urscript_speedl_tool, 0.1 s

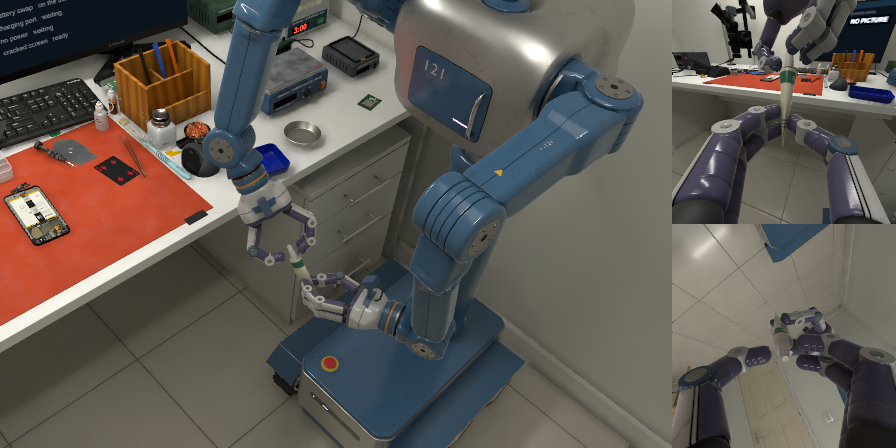R 31 905 797, 53 78 -34, 84 -41 36, 24, tips 0 -21 129, 12 20 130, -12 20 130. L 67 960 775, -90 8 44, 44 5 90, 2, tips 0 10 145, 12 -10 147, -12 -7 147. Camera 1804, 8 71 70, 99 -12 0

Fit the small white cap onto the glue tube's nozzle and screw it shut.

speedl(in_tool([0.005, 0.006, -0.002, 0.08, 0.05, -1.70]), a=5) # right
rq_move(206) # right
set_thumb([0.000, 0.000, 0.000]) # right
set_index([0.000, 0.000, 0.000]) # right
set_middle([0.000, 0.000, 0.000]) # right
speedl(in_tool([0.000, 0.000, 0.000, 0.00, 0.00, 0.00]), a=5) # left
rq_move(255) # left
set_thumb([0.000, 0.000, 0.000]) # left
set_index([0.000, 0.000, 0.000]) # left
set_middle([0.000, 0.000, 0.000]) # left
